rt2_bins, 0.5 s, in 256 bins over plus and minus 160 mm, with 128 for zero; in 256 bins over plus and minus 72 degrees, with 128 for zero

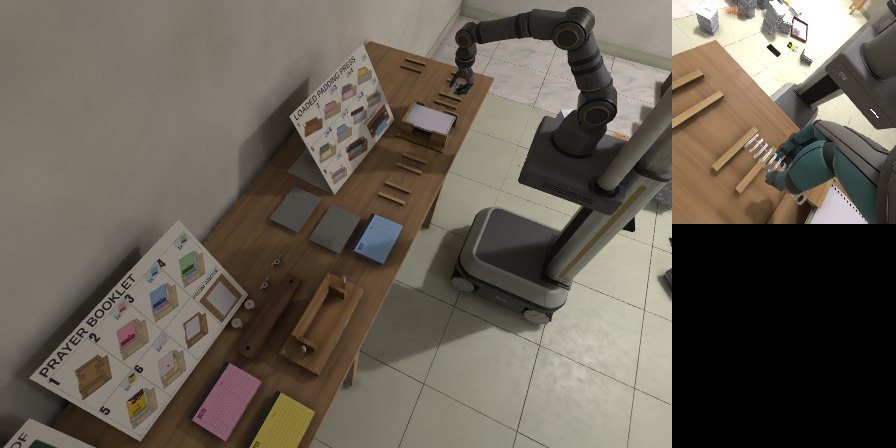R 500 -57 90, 49 -2 -87, -87 -2 -49, 14, tips 13 25 105, 18 51 106, 3 51 105. Base. Camera 274 1292 1097, 27 -50 -82, -88 -47 0

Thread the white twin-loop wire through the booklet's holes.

0 109 177 131 128 108 129 255 128 128 128 128 128 128 128 128 128 128 128 128
